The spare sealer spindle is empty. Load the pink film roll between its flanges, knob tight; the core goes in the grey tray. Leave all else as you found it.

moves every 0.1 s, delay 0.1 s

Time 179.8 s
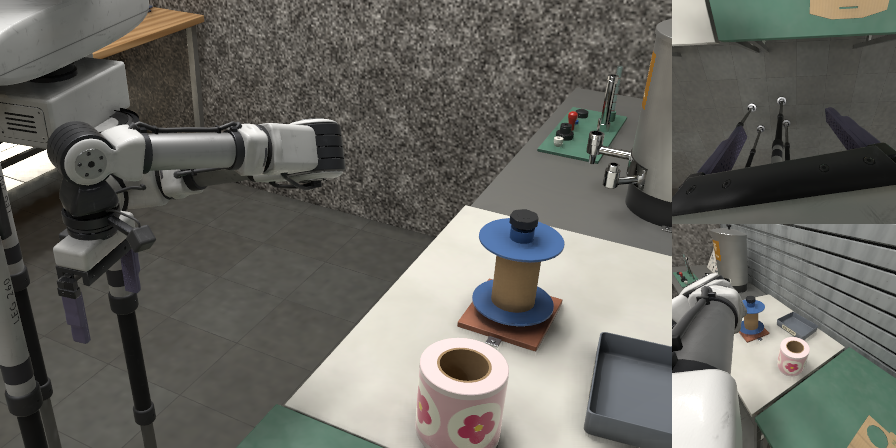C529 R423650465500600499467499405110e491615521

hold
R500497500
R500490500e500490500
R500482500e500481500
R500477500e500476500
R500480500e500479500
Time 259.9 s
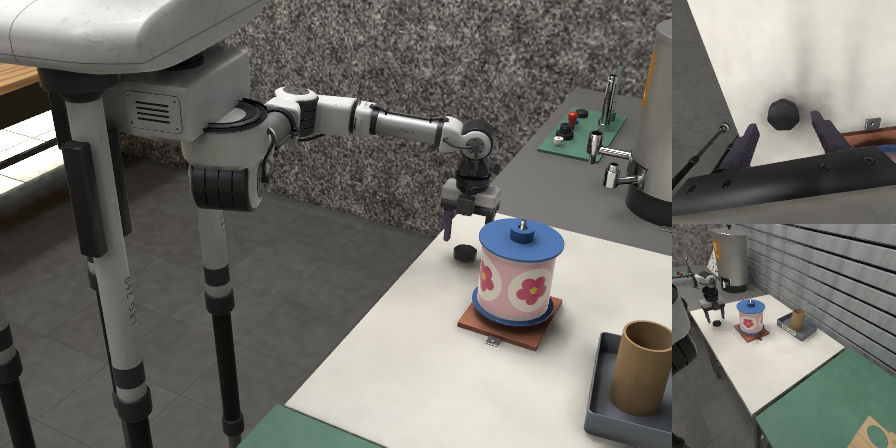C529 R569706602500600500590500457073e479637614

R500521499
R500512500
R500505500
hold
R500500500500500500460
R500499500500500500460
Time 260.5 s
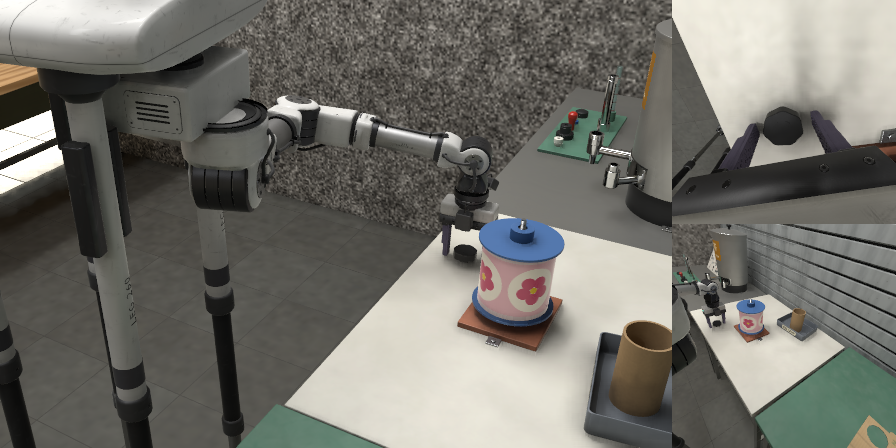C529 R569712602500600500590500457073e480640614

R500499500500500500460
hold
R500500500500500500460
R500500500500500500460
R500500500500500500490
R500500500500500500490
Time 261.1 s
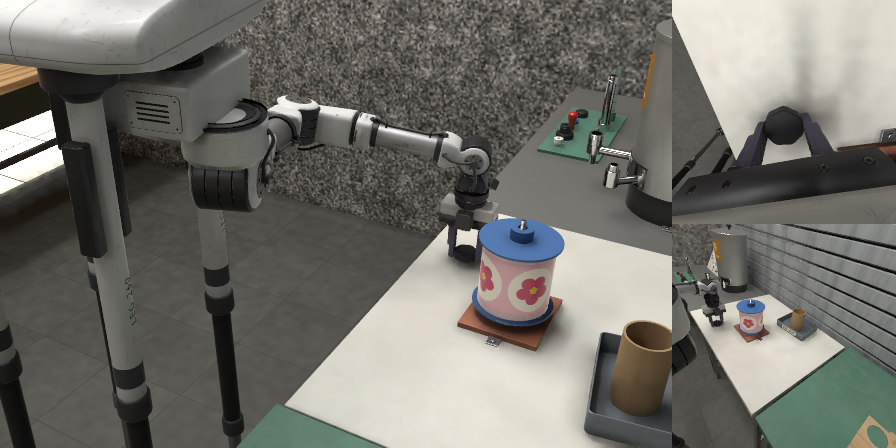C529 R569712602500600500590500457047e480640614

R500500500500500500490
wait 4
R500488500500496500500
R500474499500492500500e498485502
R501463495500487500500
R503460490500483500500
R505457485500481501500
R506454481500481501500e509477499
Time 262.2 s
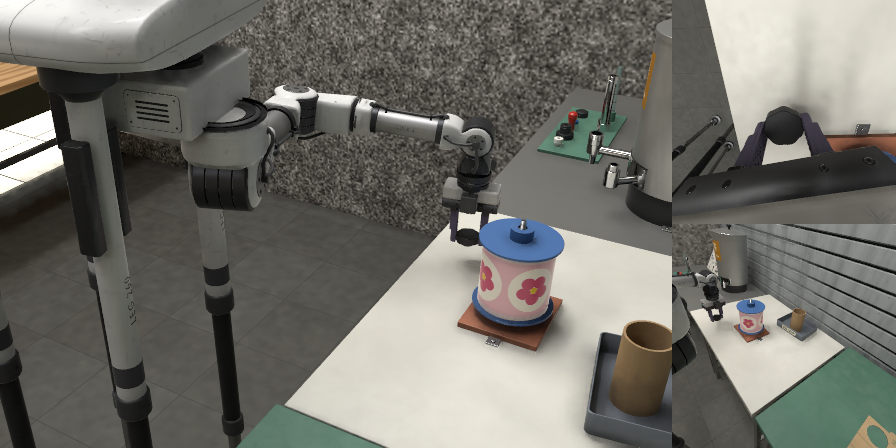C529 R570697600500600500597500476047e480632614

R507453477500482500500e511474497
R507453475500482500500e511473496
R508454473500482500500
R509455471500482500500
R510459468499481500500
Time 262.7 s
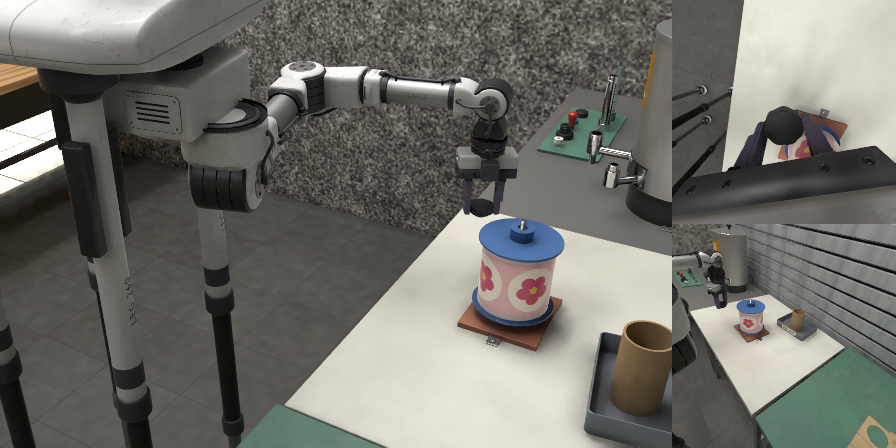C529 R574673587500600500600500508047e487620612

R510465465500481501500e519479490
R511471462500482501500e521478488
R512475460500484500500
R511482464500484500500
R509488469500484500500
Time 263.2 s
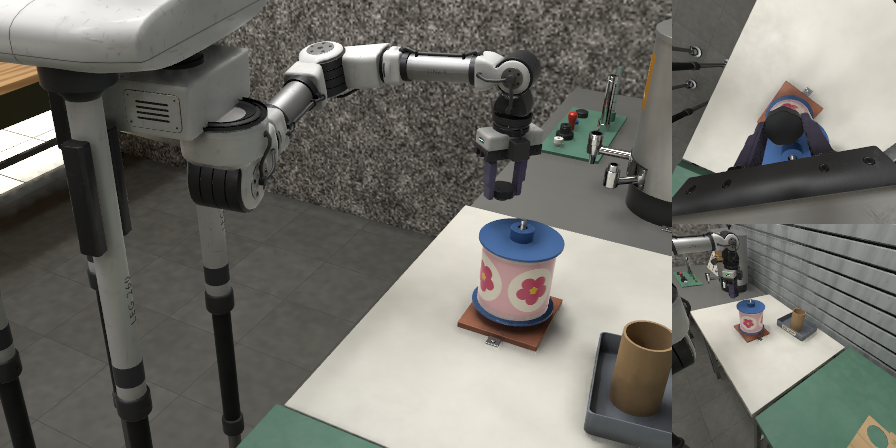C529 R579657569500600500593500538047e498610606

R509495467500484500500
R510498463500486500500
R509504470500489500500e517496488
R506508483500492500500
R502507494
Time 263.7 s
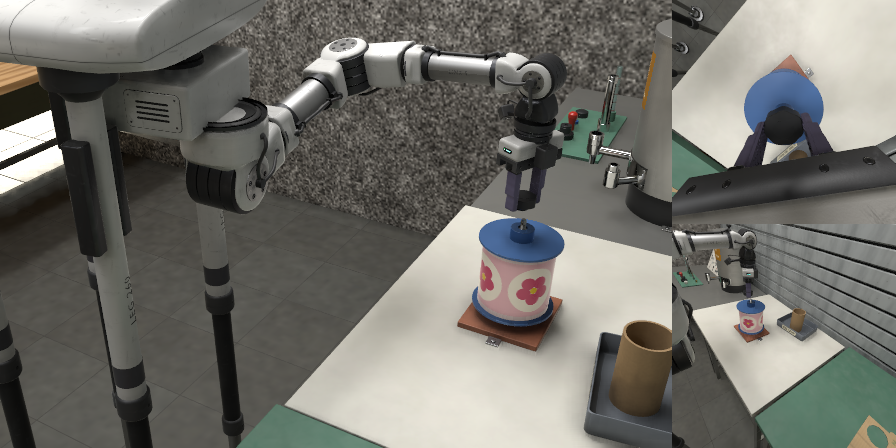C529 R584656553500600500581500559047e507608600

R500503498499498500500
hold
hold
R500503500
R501506499
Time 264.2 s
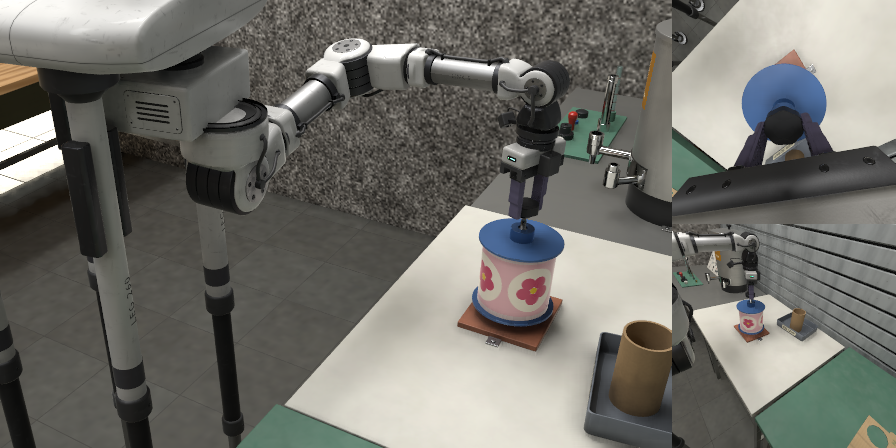C529 R584657552500600500579500561047e507609600

R501509499
R501509500
R500506500
hold
hold
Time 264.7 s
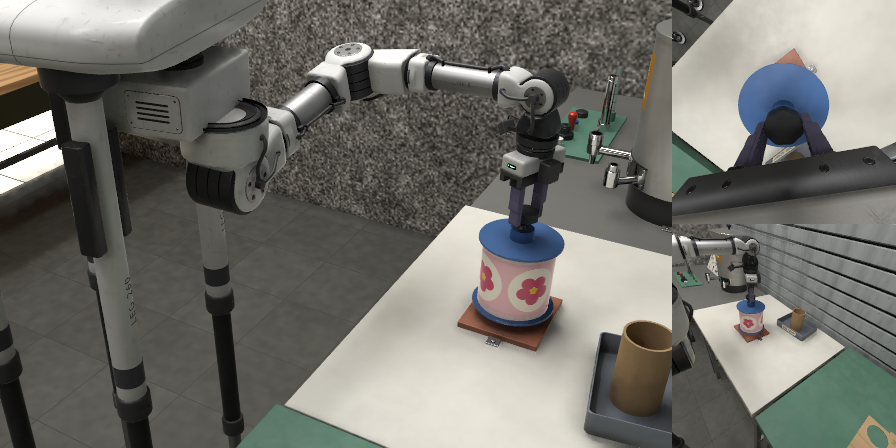C529 R584661552500600500579500561047e507610600

hold
R500504500
R500507500500504500500
R500506500500523500500e499505502
R500504500500544500500e501507501
R500504499500557500500e501508501
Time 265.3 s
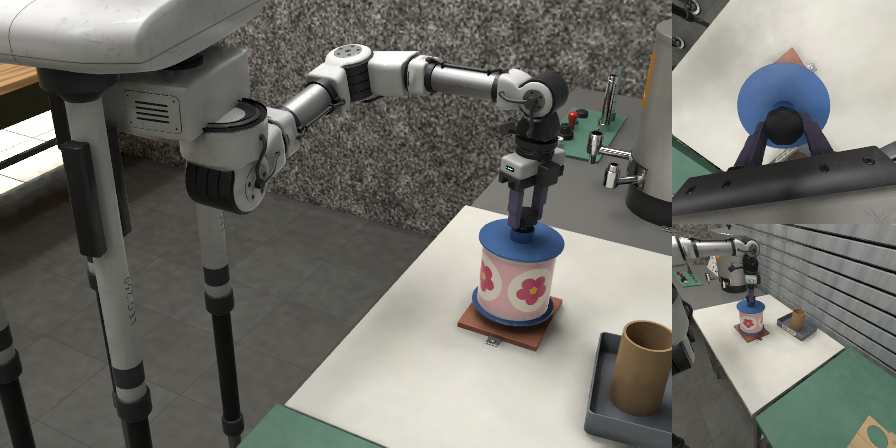C529 R584662552500600500590500544047e507612601

R499504499500560500500e500510502
R500504500499560500500e500510502
R500504500499560500500e500511502
R500504500499560500500e501510501
R500504500499560500500e499509502
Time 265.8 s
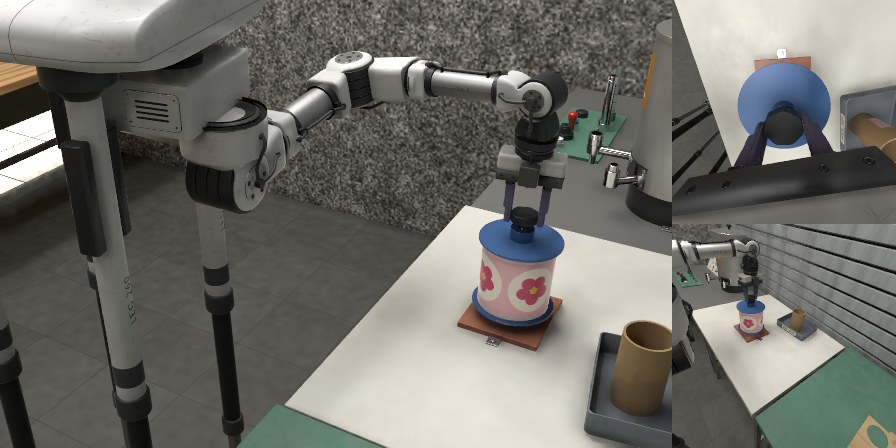C529 R583662552500600500585500447047e508616601

R500504500499560499500e499509502
R500504500499560500500e500508501
R500504500499560500500e500508501
R500504500499560500500e500508501
R501504500499560500500e500508501
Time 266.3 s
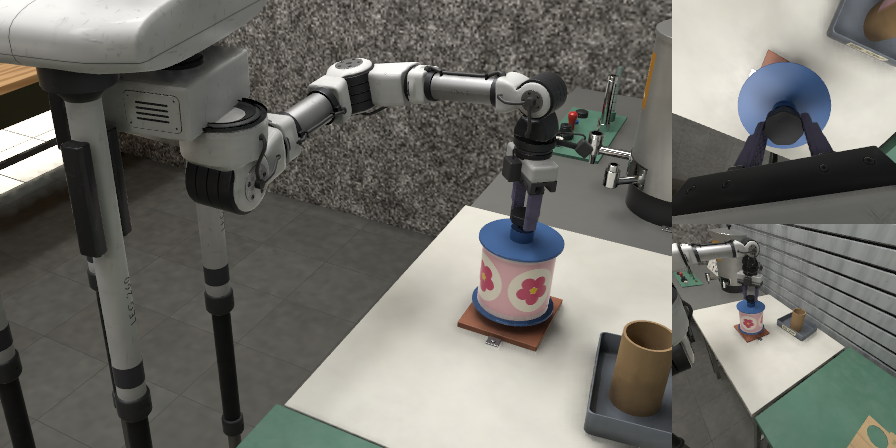C529 R583662552500600501499501400047e508619601

R501504500499560500500e500508501
R501504500499560500500e500508501
R501504499499560501500e500509501
R501504499499560501500e501508500
R501504499499560501500e501508500
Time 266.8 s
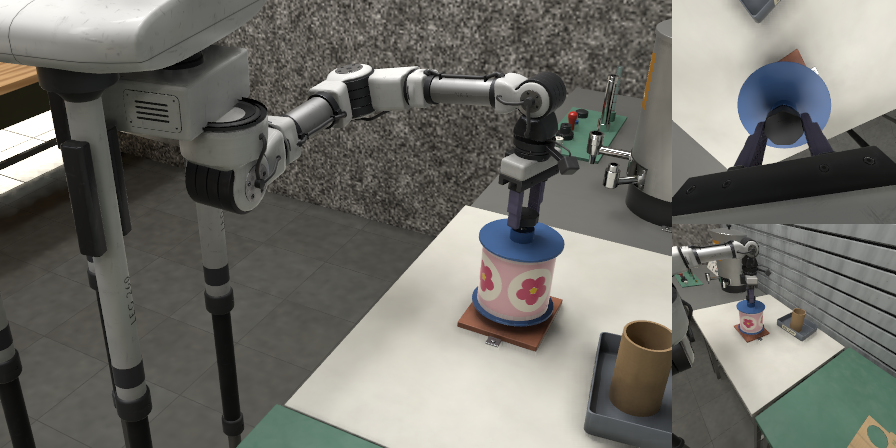C529 R583662553501600501414501449047e508621601

R501504499499560501500e502507499
R501504499499560501500e501496499
R501504499499560501500e500490499
R501504499500560501500e499492500
R501504499500561501500e502503499
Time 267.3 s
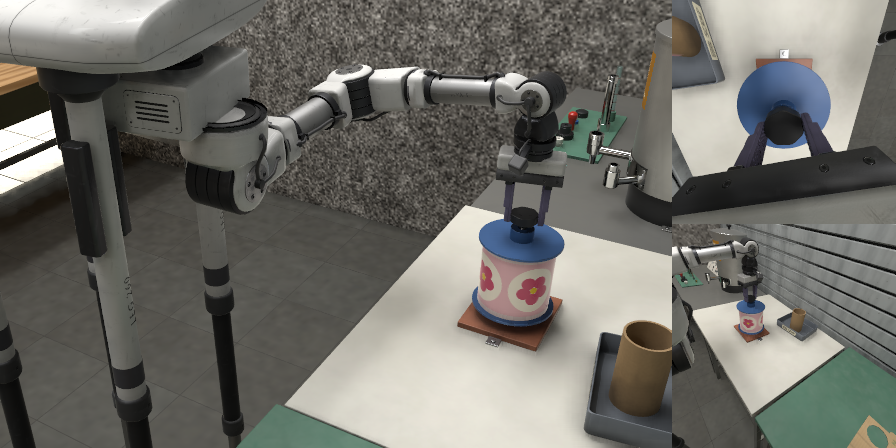C529 R584662553501600500412501548047e508619601

R500504499500561501500e501506500
R500504499500560501500e502505499
R500504499500556501500e502505499
R500504499500537500500
R500504499500516500500
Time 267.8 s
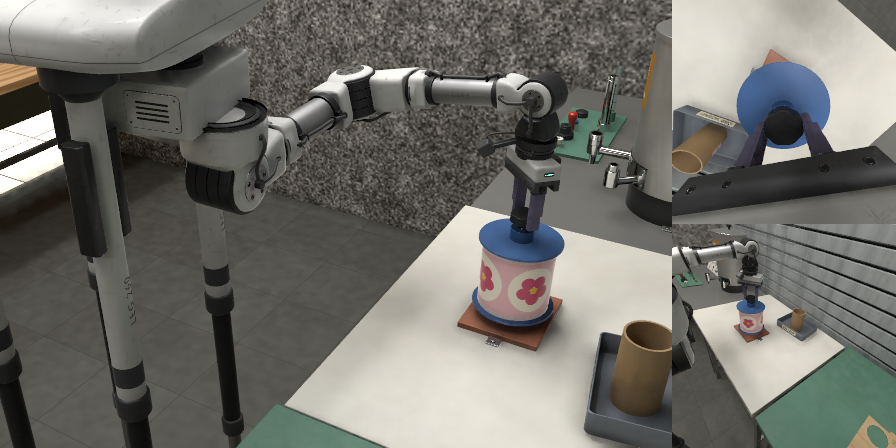C529 R584662552500600500492500600047e509622601

hold
hold
R500504500500498501513
R500504500500492501500
R500504500500472500500
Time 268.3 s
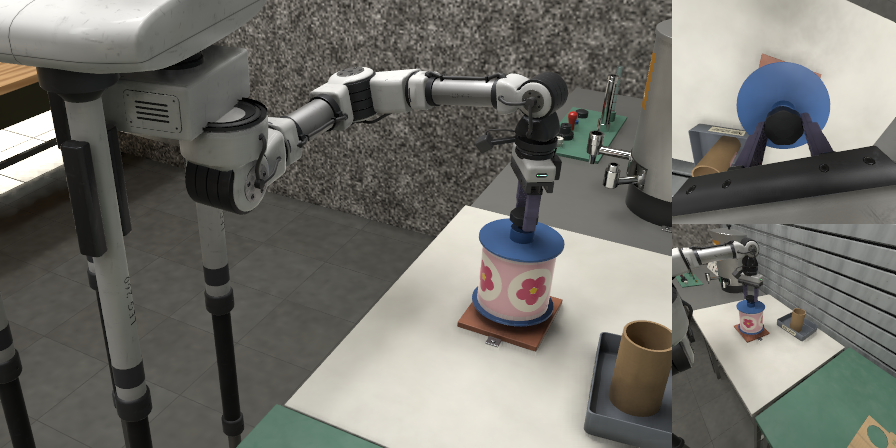C529 R584662552500600500496500600047e509622601

R500504499500452500500e498497501
R500504499500440501500e499493500
R500500500501438501500e499492500
R499499500501438500500
R500499500500438500500e499494500
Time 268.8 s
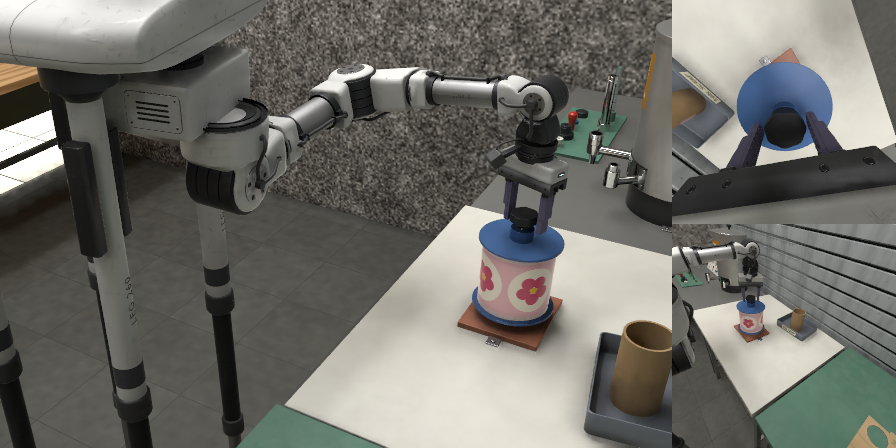C529 R584663552500600500421500561060e509620601

R500500500500438500500
R500499501500438500500e500492499
R499500500500438500500
R500500500500437500500e498491500
R500500500500437501500
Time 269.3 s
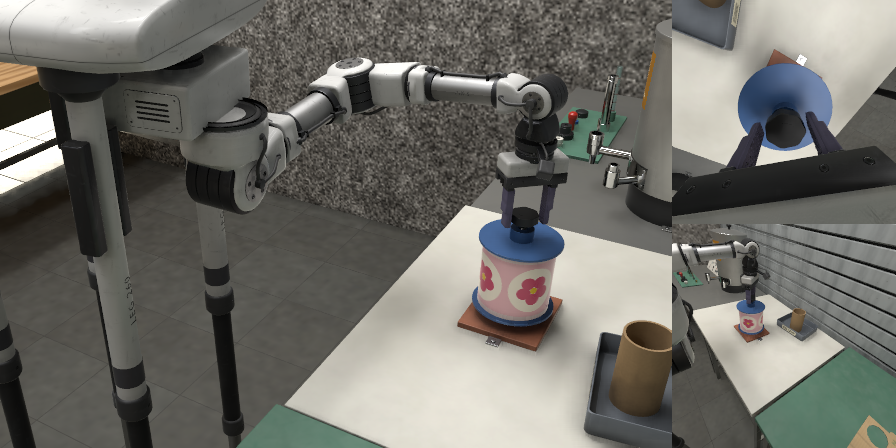C529 R584663552501600500409500459060e508617601

R500499500500438501500e499491499
R499500500500438501500
R500500500501438500500e497490500
R500500500501438500500
R500499500500438500500e498489499
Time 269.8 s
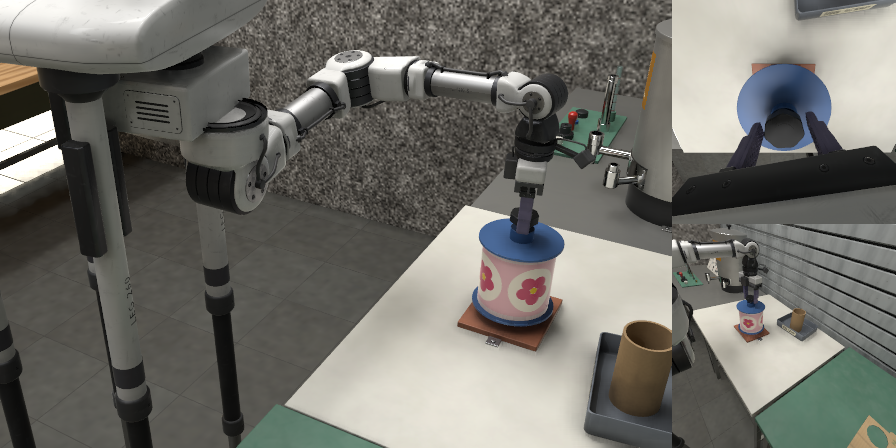C529 R584663552500600500493500400060e507612601

R500500500500438500500
R500500501500438500500e498490499
R499500500500438500500e499489498
R499499500500438500500
R499499500500438501500e498486497
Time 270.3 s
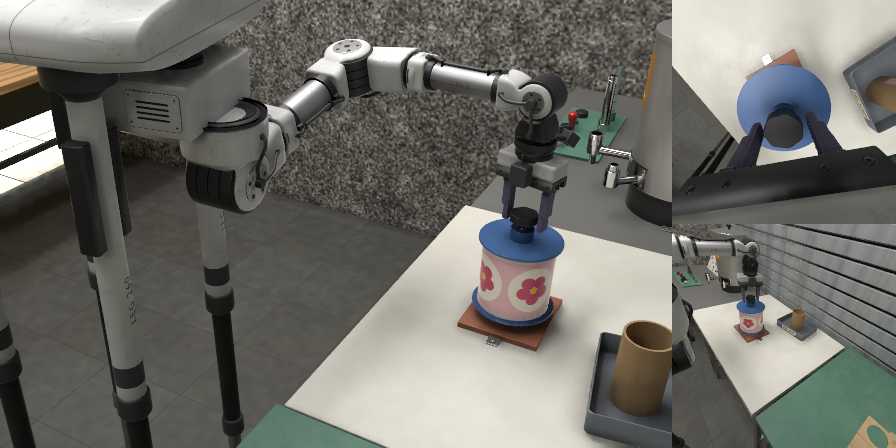C529 R584663552500600500585500447060e506607600

R500500500500438500500
R500500500500438500500
R500500500500441500460e498487497
R500499500500455500460
R500499500500473500460
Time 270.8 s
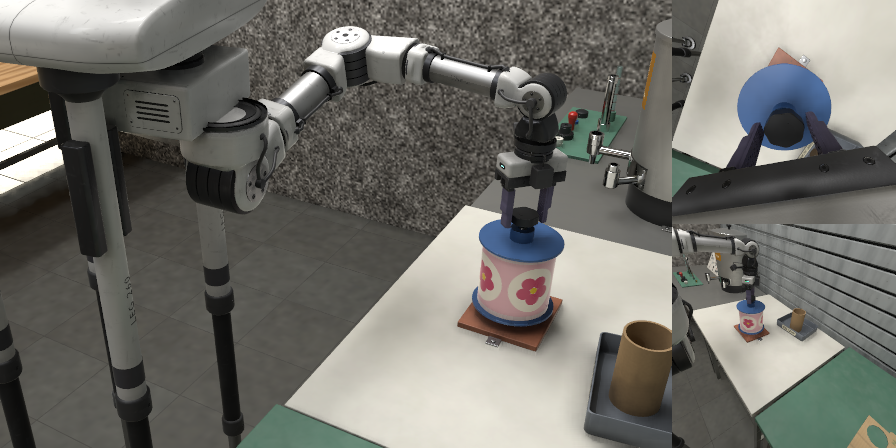C529 R584663552500600500588500547060e505600599

R500500500500490500460
R500501500500505500490
R500501500500528500490
R500501500500549500490e501511503
R500501500500561500500
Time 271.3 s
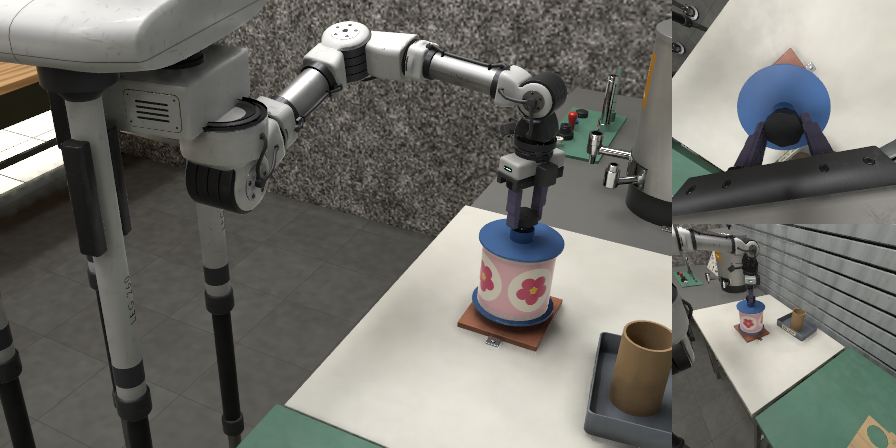C529 R584662552500600500592500539047e506603599

R500501500500564500500e501512503
R500501500499564500500
R500501500499563500500e502511502
R500500500499563500500
R500500500499563500500e503511501
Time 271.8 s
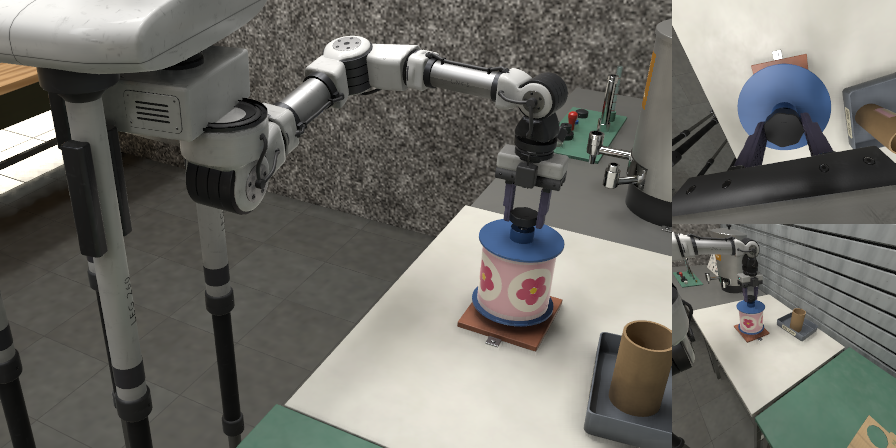C529 R584662552500600500577500436047e507609600

R500500499499564500500
R500500499499564499500e501511502
R500500499499563500500
R500500500499563500500e501508501
R500500499499563500500
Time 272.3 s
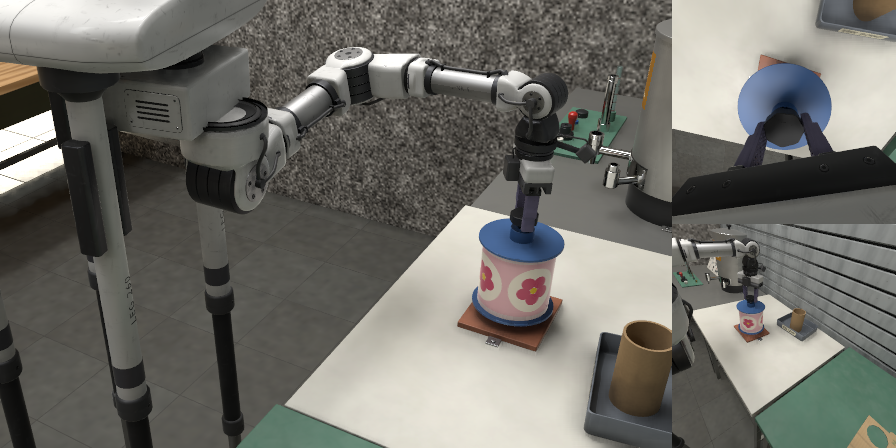C529 R584663552500600501478501402047e508614601

R500500499499564500500e500507501
R500500499498564500500
R500500499498563500500e500506501
R500500499499563501500
R500500499499563501500e503506499
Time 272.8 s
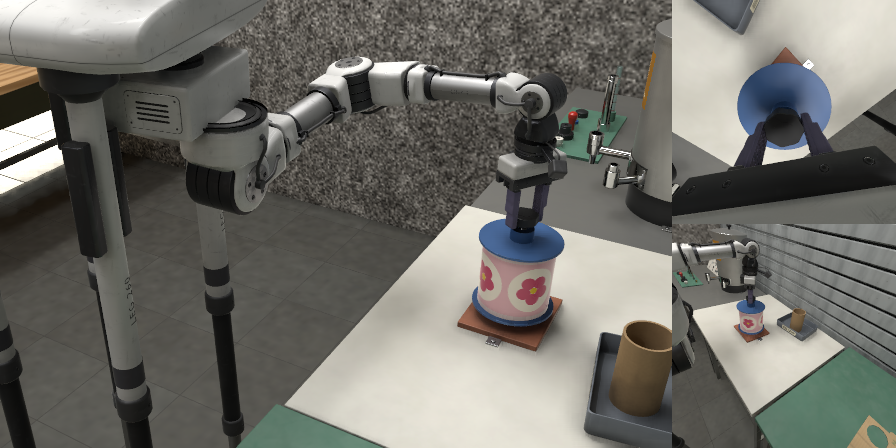C529 R584663552501600501403501475047e508617601

R500500499499564501500
R500500499499564501500e501506500
R500500499499563501500
R500500499500563501500e502504499
R500500499500563500500
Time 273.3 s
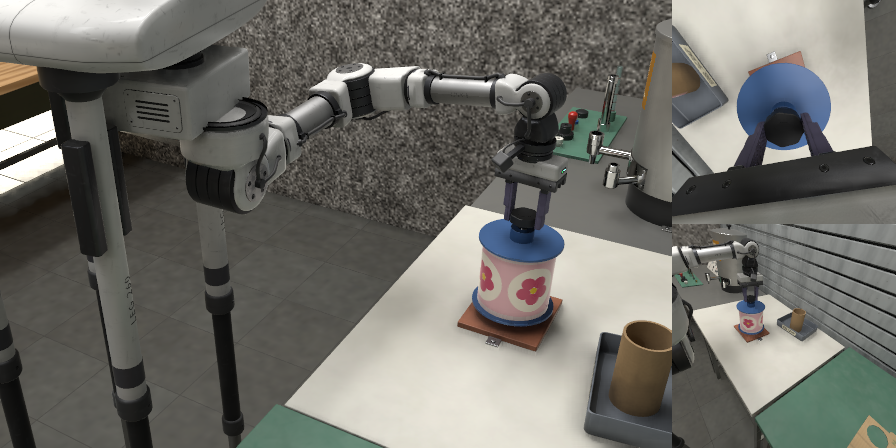C529 R584663552501600500434500575047e508621601

R500500499500560500500e502504499
R500500499500539500500
R500500499500517500500
hold
hold
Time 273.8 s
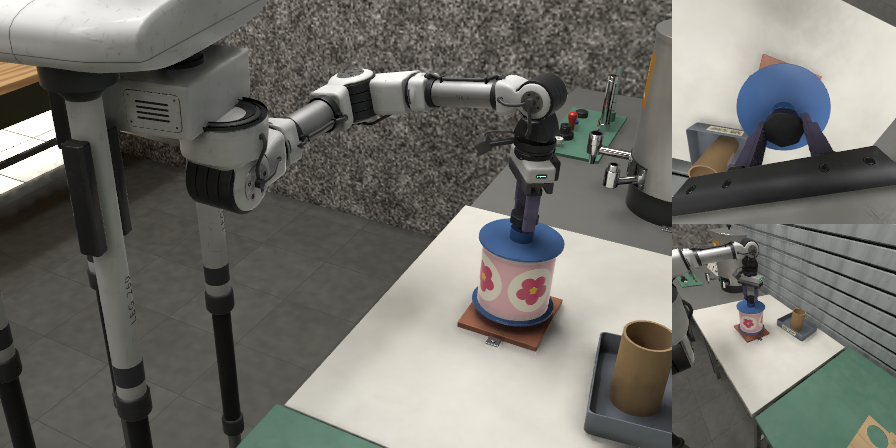C529 R584663552500600500496500600047e509623601

R500500499500497500513
R500500499500490500500
R500500499500471500500e499494500
R500500499500452501500
R500500501500440501500
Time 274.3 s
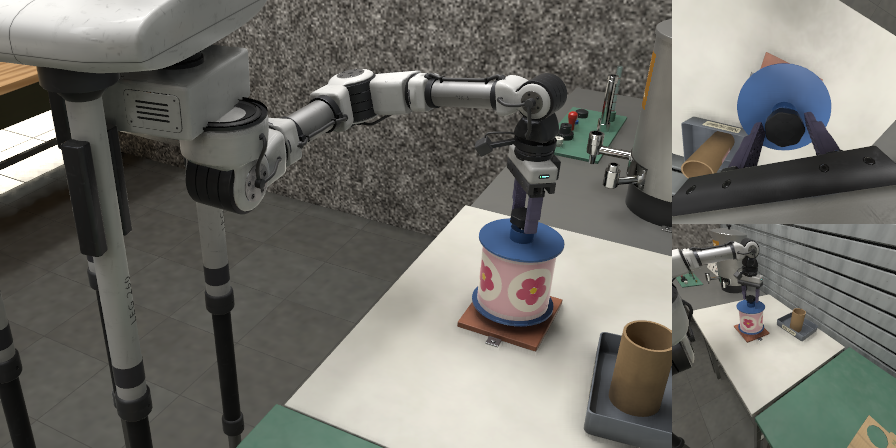C529 R584663552500600500471500596060e509621601

R500500501500438500500e498495501
R500500501501438500500
R500500500501438500500e499493500
R500501500500438500500e499494500
R500500500500438500500
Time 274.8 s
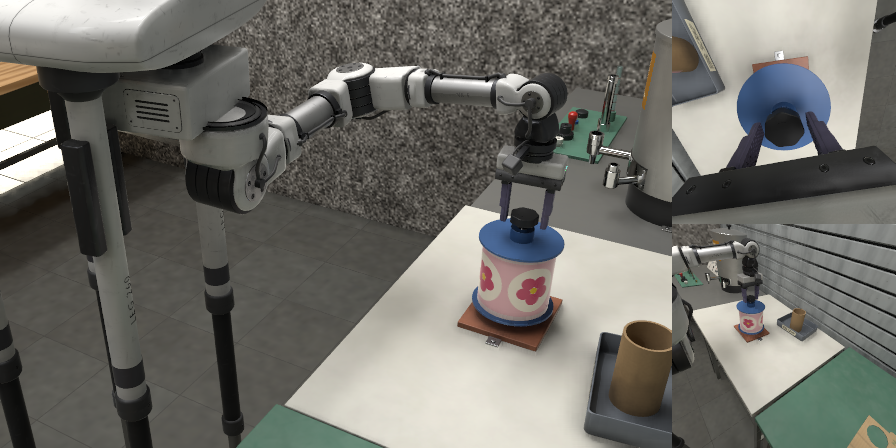C529 R584663552500600500402500520060e508619601

R500499500500438501500e500493499
R500500500500439501500
R500500500500439500500e498491500
R500500500500438500500
R500500500501438500500e499491499
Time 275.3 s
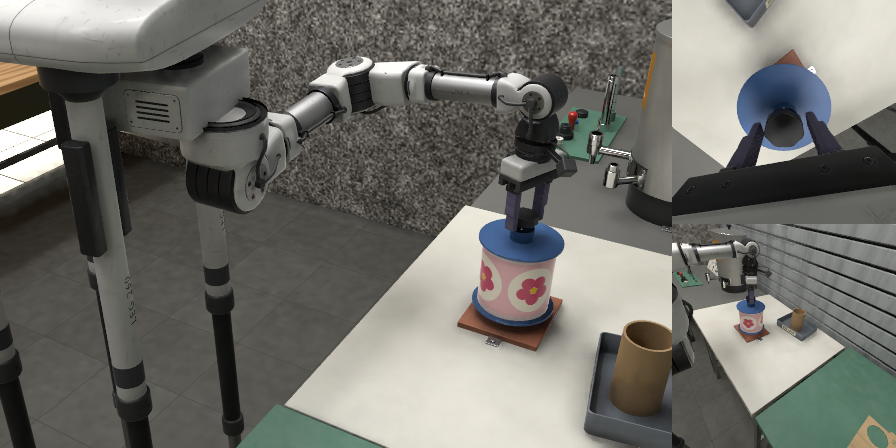C529 R584663552500600500435500424060e507615601

R500501500500438501500e499491499
R500500500500438500500
R500499501500438500500e498490499
R500500500500438500500
R500500500500438501500e499489498
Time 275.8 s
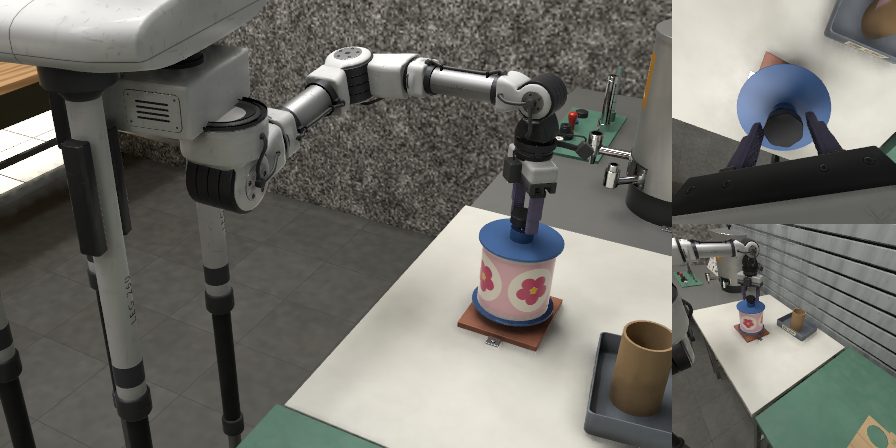C529 R584663552500600500536500407060e507611601

R500500500500439501500
R500500500501439500500e498487498
R499500500501438500500
R500500500500438500500e497487498
R500500500500438500500
